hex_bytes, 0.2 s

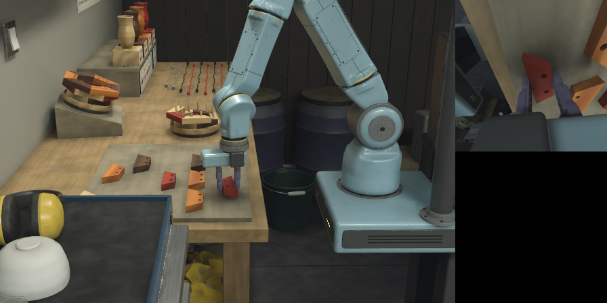R 15 566 1335, 1 100 0, -99 1 -16, 30. Camera 603, 0 34 94, 100 0 0

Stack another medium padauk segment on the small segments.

7A67F96A2800800800FD2
